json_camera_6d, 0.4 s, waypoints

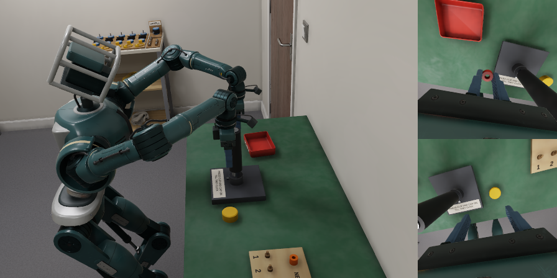R 65 58 1387, 8 85 52, 3 52 -85, 78. L 115 -58 1651, 7 85 52, 2 52 -85, 23. Base. Camera 1015, -8 -85 -52
{"right": {"position": [0.065, 0.058, 1.387], "rotation": [0.997, -0.079, -0.015, 0.028, 0.520, -0.854], "gripper": 0.078}, "left": {"position": [0.115, -0.058, 1.651], "rotation": [0.997, -0.071, -0.019, 0.021, 0.524, -0.852], "gripper": 0.023}, "base": [0.000, 0.000, 0.000]}

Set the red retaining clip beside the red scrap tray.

{"right": {"position": [0.072, -0.027, 1.410], "rotation": [0.997, -0.079, -0.015, 0.028, 0.519, -0.854], "gripper": 0.078}, "left": {"position": [0.124, 0.015, 1.715], "rotation": [0.997, -0.073, -0.019, 0.022, 0.523, -0.852], "gripper": 0.000}, "base": [0.000, 0.000, 0.000]}
